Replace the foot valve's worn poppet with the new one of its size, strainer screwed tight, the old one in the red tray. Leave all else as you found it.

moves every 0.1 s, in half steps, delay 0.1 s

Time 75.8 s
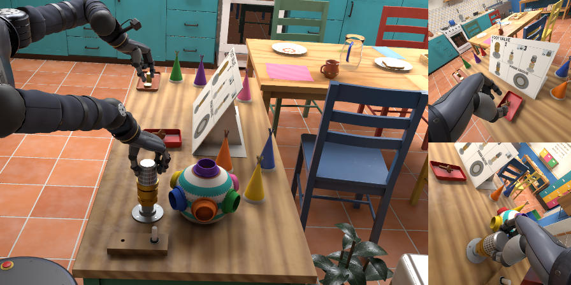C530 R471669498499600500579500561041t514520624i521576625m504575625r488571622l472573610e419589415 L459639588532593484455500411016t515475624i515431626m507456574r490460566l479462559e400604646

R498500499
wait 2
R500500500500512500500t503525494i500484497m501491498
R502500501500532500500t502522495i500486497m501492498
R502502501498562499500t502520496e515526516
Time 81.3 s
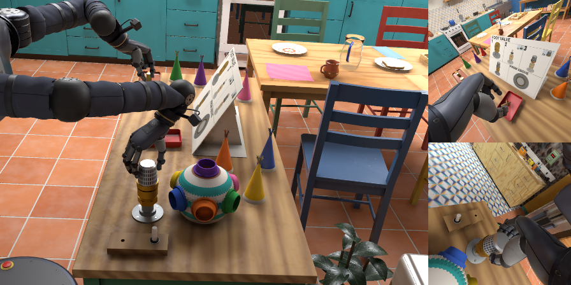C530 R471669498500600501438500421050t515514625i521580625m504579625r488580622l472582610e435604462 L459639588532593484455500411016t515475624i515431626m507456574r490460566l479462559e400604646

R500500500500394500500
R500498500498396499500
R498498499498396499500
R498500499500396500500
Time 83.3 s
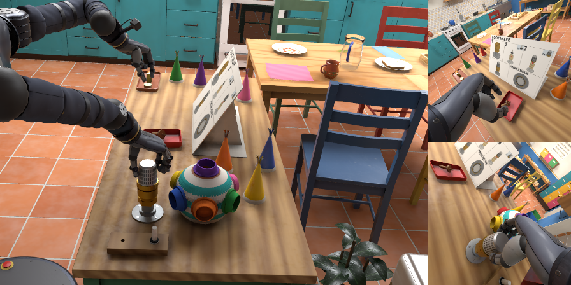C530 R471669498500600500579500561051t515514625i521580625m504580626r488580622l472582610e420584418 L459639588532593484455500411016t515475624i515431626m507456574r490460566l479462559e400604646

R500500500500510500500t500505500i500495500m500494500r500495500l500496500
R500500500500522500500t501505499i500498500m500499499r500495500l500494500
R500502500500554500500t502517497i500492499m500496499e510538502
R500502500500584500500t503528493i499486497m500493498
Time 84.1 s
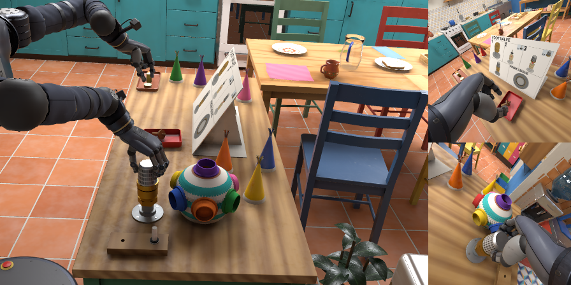C530 R471669498500600500597501476041t514519624i521576625m503575625r488571622l472572609e429592432 L459639588532593484455500411016t515475624i515431626m507456574r490460566l479462559e400604646

R503500499498610499500t503525493i499485497m501492498e527516589
R503500499497610501500t504523495i500487498m501493499e521512588
R503500499497612501500t503521496i500488498
R503500499498612499500t503520496i499489498m500494499e509516574
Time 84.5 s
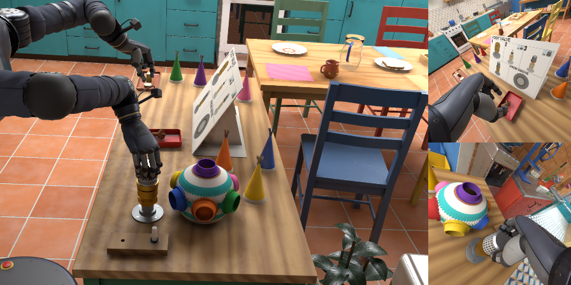C530 R471669498500600500547500412041t514518624i521576625m504575625r488569622l472572609e434597450 L459639588532593484455500411016t515475624i515431626m507456574r490460566l479462559e400604646

R503500499500610500500t504519496e506500572
R501500498500610500500t504518496i499490498e502504558
R503500499500610500500e502536537
R503500499500610500500t503519496e501558520 Le502502501
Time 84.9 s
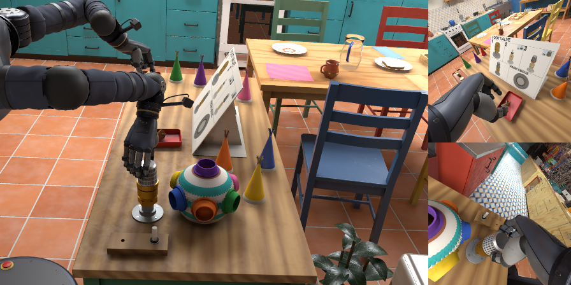C530 R471669498500600500466500406042t515518624i521576625m503574626r488569622l472572609e435600462 L459639588532593484455500411016t515475624i515431626m507456574r490460566l479462559e400604646

R501500498500610500500t503521496i500488498
R501500498500610500500i500487498e500522500
R501500498500610500500e499508480
R499500496502612501500
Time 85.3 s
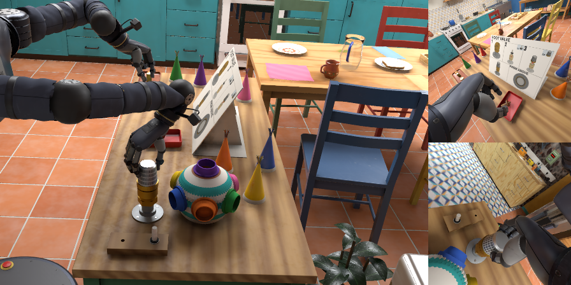C530 R471669498500600499404500471041t515519624i521576625m503575626r488569622l472572609e435607462 L459639588532593484455500411016t515475624i515431626m507456574r490460566l479462559e400604646

R499500496502612501500
R499500497502610501500e491502407
R499500497502610501500t503520496i499489498m501494498
R499500497502608501500e476508389
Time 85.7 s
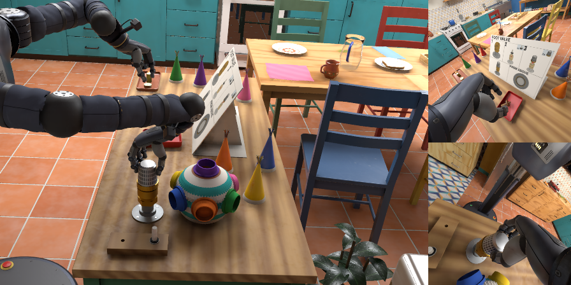C530 R471669498500600499414500551042t514518624i521576625m504574626r488569622l472572609e433608444 L459639588532593484455500411016t515475624i515431626m507456574r490460566l479462559e400604646

R498500499502574501500
R498500499503530499500
hold
Rt505521496
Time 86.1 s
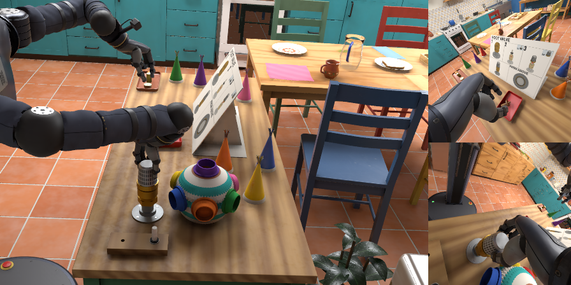C530 R471669498500600500436500577042t513518624i521576625m504575625r488569622l472572609e430609433 L459639588532593484455500411016t515475624i515431626m507456574r490460566l479462559e400604646

Rt504518497i500490499m500494499
Rt501508499i500496499m500498499
R498500499t499500500i500501500m500501500l500501500
R498500499500496500500t499498500i500502500m500502500r500502500l500502500
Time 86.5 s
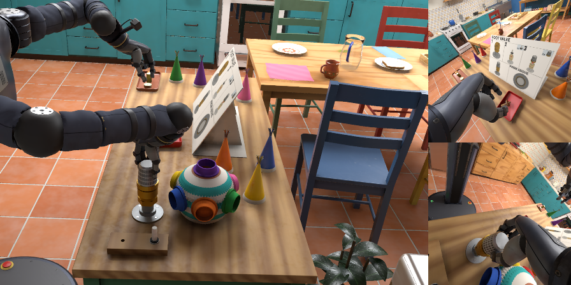C530 R471669498500600500436500577044t514517624i521577625m504575625r488569622l472572609e430609433 L459639588532593484455500411016t515475624i515431626m507456574r490460566l479462559e400604646

R498500499500492500500t500497500i500503500m500503500r500504500l500504500
R500500500500478500500t500496500i500504500m500504500r500505500l500505500
R502500501500458500500i500502500
R501500503500432500500t501498500r500508500l500506500
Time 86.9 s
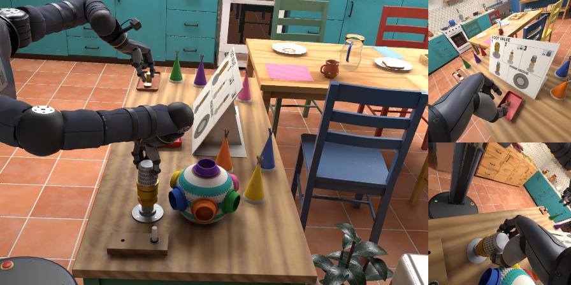C530 R471669497500600500426500568051t513514624i521580625m504579625r488574622l472576609e431609439 L459639588532593484455500411016t515475624i515431626m507456574r490460566l479462559e400604646

R499500502500408500500t501500500l500505500
R499500502500396500500t501501500l500504500
R499498502498394499500t501501500
R500498500498394499500
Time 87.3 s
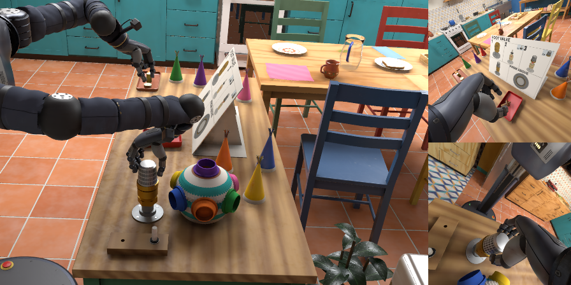C530 R471669498500600501400500505052t514513624i521580626m504580625r488581622l472582609e435608457 L459639588532593484455500411016t515475624i515431626m507456574r490460566l479462559e400604646

R501498498498394499500
R500500500498394499500
R500500500500394500500e500488500 Le502500501
R500498500500394500500
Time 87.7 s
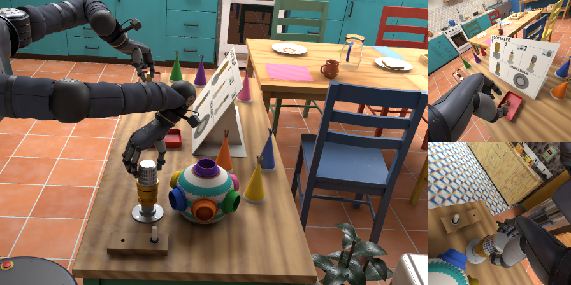C530 R471669498500600500435500424051t515514624i521580626m504580625r488581622l472582609e435605463 L459639588532593484455500411016t515475624i515431626m507456574r490460566l479462559e400604646

R500500500500394500500
R501500498500394500500
R500500500500394500500
R500498500500396500500
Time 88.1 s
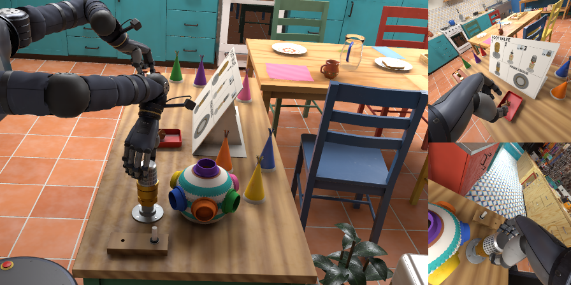C530 R471669498500600500511500401051t515514624i521580626m504580625r488581622l472582609e434598455 L459639588532593484455500411016t515475624i515431626m507456574r490460566l479462559e400604646

R498498499500396500500
R499500497500396500500
R498500499500396500500
R498500499502396501500
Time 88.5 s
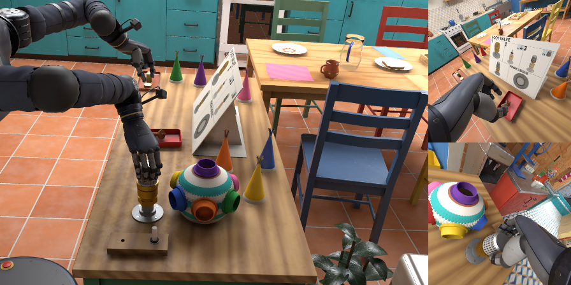C530 R471669498500600499579500439051t515514624i521580626m504580625r488581622l472582609e431590442 L459639588532593484455500411016t515475624i515431626m507456574r490460566l479462559e400604646

R500500500502394501500
R501500498502394501500
R501498498502396501500
R501498498503404499500
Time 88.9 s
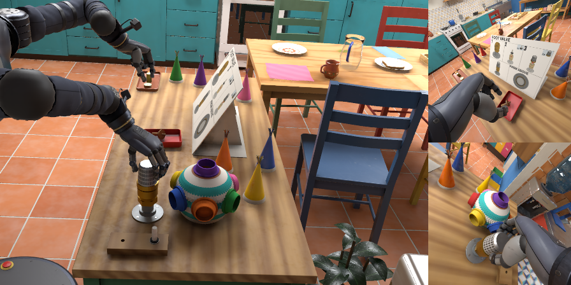C530 R471669498499600499600501505051t515514624i521580626m504580625r488581622l472582609e424588424 L459639588532593484455500411016t515475624i515431626m507456574r490460566l479462559e400604646

R500500500502414501500e474480461
R503500499502430501500
R504498499503462499500
hold
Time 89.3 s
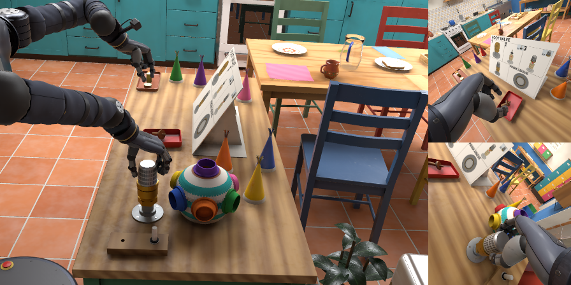C530 R471669498500600500579500561051t515514624i521580626m504580625r488581622l472582609e420584418 L459639588532593484455500411016t515475624i515431626m507456574r490460566l479462559e400604646

hold
hold
Rt500505500i500495500m500495500r500495500l500494500
R502500501500504500500
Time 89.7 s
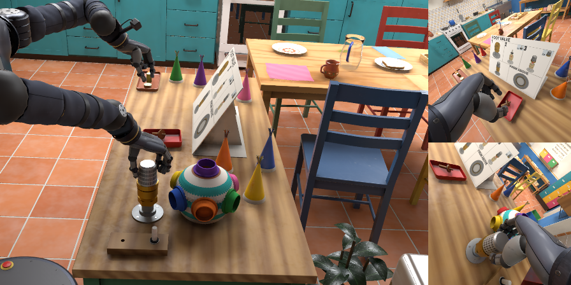C530 R471669498500600500579500561049t515515624i521579626m504579625r488580622l472581609e420585418 L459639588532593484455500411016t515475624i515431626m507456574r490460566l479462559e400604646

R502500501500510500500t500505500i500495500m500495500r500495500l500494500
R500500500500522500500t501500500i500499500r500494500l500496500
R498500499499556502500t501512498i500494499m500497499e511536504
R500500500499588502500t503524495i499488498m501494498
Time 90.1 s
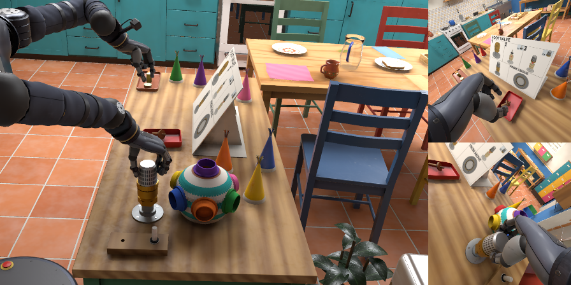C530 R471669498499600500591501542044t515517624i522577626m503576626r488572622l472574609e421588418 L459639588532593484455500411016t515475624i515431626m507456574r490460566l479462559e400604646

R500500500500604500500t503532491i499483496m501491497
R500500500499610497500t503530492
R502500501498610499500i499482496m500490498r500498500l501497500
R502500501497610501500t503528493
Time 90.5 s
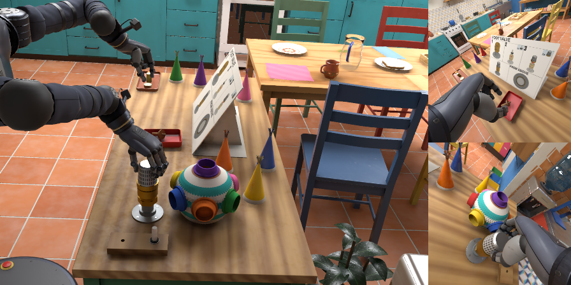C530 R471669498500600501593501464041t514519624i522576625m504575625r488571622l472573609e429593432 L459639588532593484455500411016t515475624i515431626m507456574r490460566l479462559e400604646

R503500499497610501500t503526493i498484497m500491498e527512591
R501500498498610499500t503524494i498486497m501492498
R501500498498610499500t503522495i499487498m501493498
R501502498499610502500t503520496i499488498e509512574
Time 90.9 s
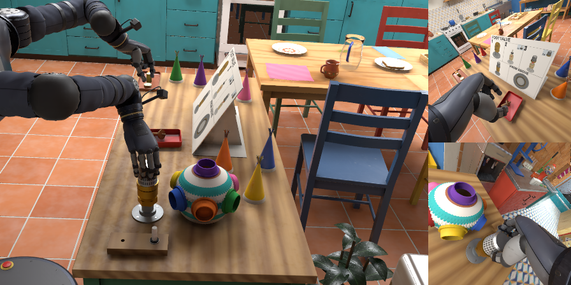C530 R471669498500600501536500407041t514519624i521576625m504575625r488569622l473571609e434598450 L459639588532593484455500411016t515475624i515431626m507456574r490460566l479462559e400604646

R499502497499610502500t503519496i499489498m501494498e504490572
R501500498497610501500t503518496e501500562
R502500501500610500500e502544535
R501500498500610500500
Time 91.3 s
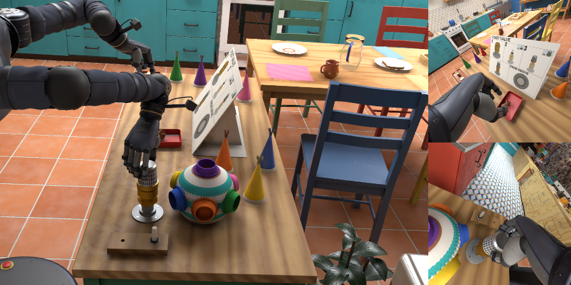C530 R471669498500600500445500416042t515519624i522576625m504575625r488569622l473571609e435601462 L459639588532593484455500411016t515475624i515431626m507456574r490460566l479462559e400604646

R499500497500610500500t503520496i499486498m500492498
R499500497500608500500t503523495i499486497m500492498
R499500497500608500500e499516474
R501500498500610500500
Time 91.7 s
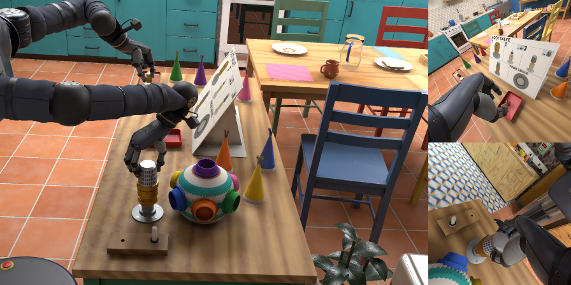C530 R471669498500600499404500473041t515518624i522575625m503575625r488569622l473571609e435608461 L459639588532593484455500411016t515475624i515431626m507456574r490460566l479462559e400604646

R501500498502610501500
R499500497503610499500t503522495
R498500499501610498500
R500500500502606501500
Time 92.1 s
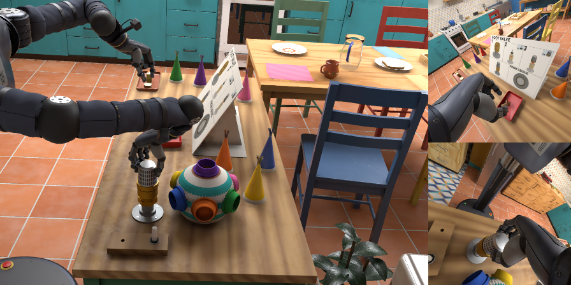C530 R471670498500600499421501562041t514519624i521576625m503575625r488569622l473571609e432610443 L459639588532593484455500411016t515475624i515431626m507456574r490460566l479462559e400604646

R500500500504570501500
R500500500503526499500
hold
hold
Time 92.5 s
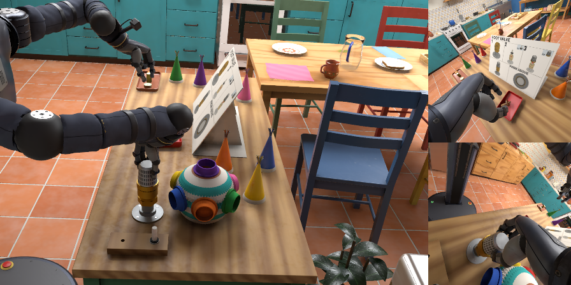C530 R471670498500600499436500577041t515519624i521576625m503575625r488569622l473571609e430611434 L459639588532593484455500411016t515475624i515431626m507456574r490460566l479462559e400604646

hold
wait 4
Rt502513498i499492499m501496499
Rt500501500i500499500m500499500
R500502500500496500500t500499500i500501500m500501500r500502500l500502500
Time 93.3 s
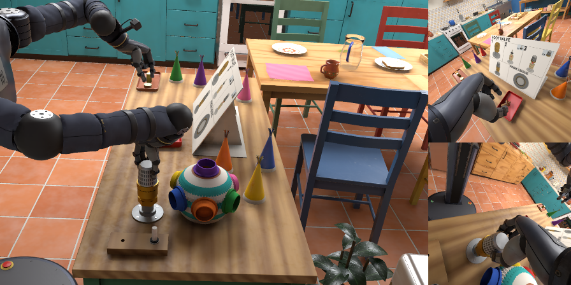C530 R471670498500600500436500577042t515518624i521576625m503575625r488569622l473571609e430611433 L459639588532593484455500411016t515475624i515431626m507456574r490460566l479462559e400604646

R500502500500490500500t500498500i500503500m500503500r500503500l500503500
R500500500500474500500t500497500i500504500m500504500r500504500l500505500
R500500500500452500500t500497500r500504500
R499500502500426500500i500501500
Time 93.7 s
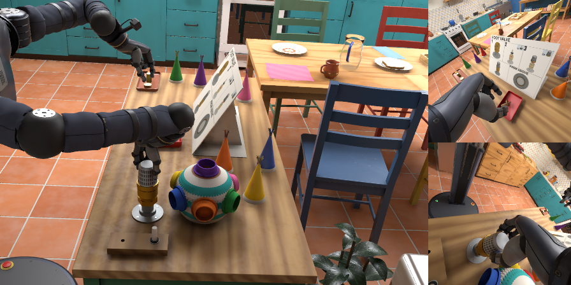C530 R471670498500600500425500566049t515515624i522580625m503579625r488573622l473575609e432611439 L459639588532593484455500411016t515475624i515431626m507456574r490460566l479462559e400604646

R499500502500404500500i500499500r500507500l500507500
R499500502498396499500
R499498502498394499500m501500500
R500498500498394499500i499500500
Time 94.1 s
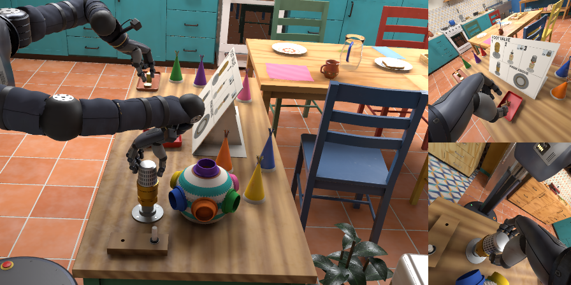C530 R471670498500600501400500501051t515514624i522580626m503579625r488580622l473582609e435609458 L459639588532593484455500411016t515475624i515431626m507456574r490460566l479462559e400604646

R499500497498394499500
R499500497498392499500
R500498500498394499500
R500498500500394500500e502484484 Le502500501
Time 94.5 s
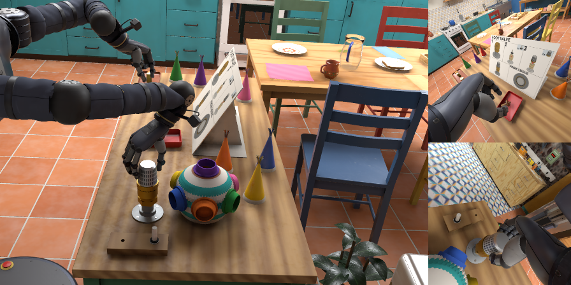C530 R471670498500600500431500428051t515514624i521580625m504580625r488580622l473582609e435604463 L459639588532593484455500411016t515475624i515431626m507456574r490460566l479462559e400604646

R500500500500394500500
R500500500500396500500
R500498500500396500500
R498500499500396500500
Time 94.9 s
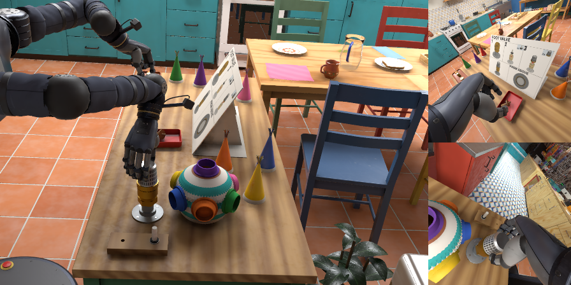C530 R471670498500600500505500400051t515514624i521580625m504580625r488580622l473582609e434598455 L459639588532593484455500411016t515475624i515431626m507456574r490460566l479462559e400604646

R498500499500396500500
R500500500500396500500
R500500500500394500500
R499500497500394500500
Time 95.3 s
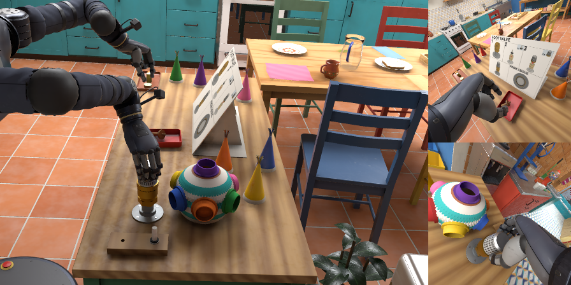C530 R471670498500600500582500442051t515514624i521580625m504580625r488580622l473582609e431591440 L459639588532593484455500411016t515475624i515431626m507456574r490460566l479462559e400604646

R499500497500396500500
R500500500502396501500
R500498500502398501500
R501498498502406501500
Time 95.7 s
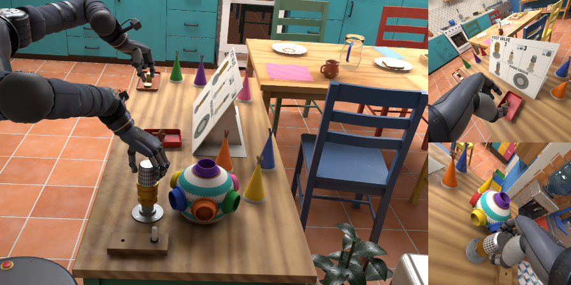C530 R471670498500600499600500509051t515514624i521580625m504580625r488580622l473582609e424589423 L459639588532593484455500411016t515475624i515431626m507456574r490460566l479462559e400604646

R501500498502414501500e476480466
R503500499502434501500
R504498499502468501500
hold
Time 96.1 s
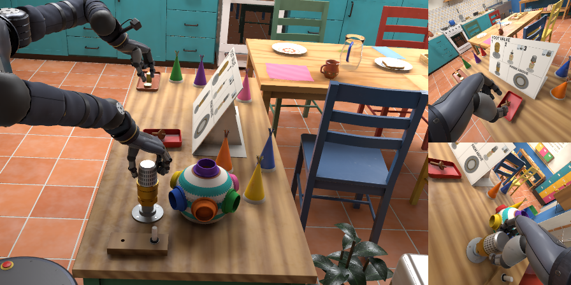C530 R471670498500600500578501562051t515514624i521580625m504580625r488580622l473582609e420585418 L459639588532593484455500411016t515475624i515431626m507456574r490460566l479462559e400604646

hold
hold
hold
R500500500500502500500t500504500i500497500m500497500r500496500l500497500
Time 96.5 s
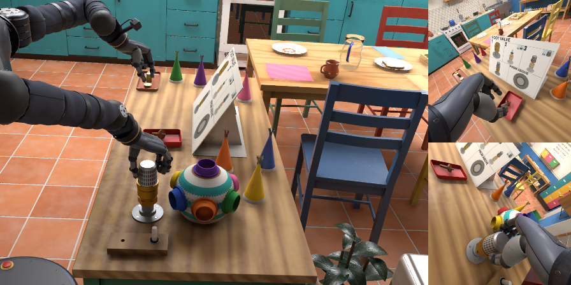C530 R471670498499600500579501562051t515514624i521580625m504580625r488580622l473582609e420585418 L459639588532593484455500411016t515475624i515431626m507456574r490460566l479462559e400604646

R500500500500504500500t500505500i500495500m500495500r500495500l500495500
R500500500500510500500t500505500i500495500m500495500r500495500l500495500
R500500500500524500500t500499500i501500500m500495500r500495500l500495500
R498500499500556500500t501506499i500497499m500499499r500495500l500496500e510540502
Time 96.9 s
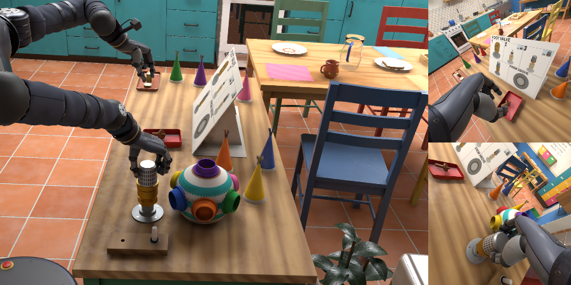C530 R471670498499600500584501554045t515516624i521577626m504575626r488574622l473576609e421586418 L459639588532593484455500411016t515475624i515431626m507456574r490460566l479462559e400604646

R500500500500588500500t502519497i500490499m500497499
R500500500500604500500t503530493i499485497m500493498
R502500501498608499500t503530492i499484497m500491498
R502500501498610499500t503530491i499482496m500490497r500498500l500497500
